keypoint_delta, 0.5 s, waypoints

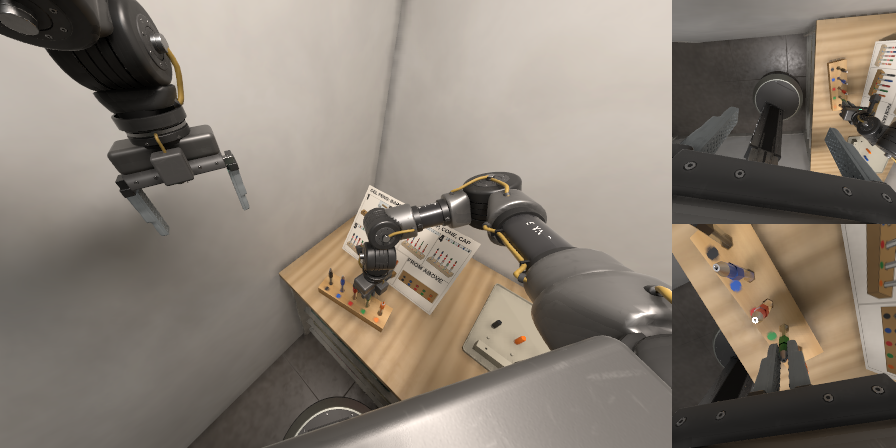R 106 666 332, 0 100 1, 80 0 60, 11. L -208 245 259, 4 100 -8, 88 0 48, 110. Base. Camera 787, 0 72 69, 100 0 0

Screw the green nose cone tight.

R500500499488500491512500509 L500500500 B500500500
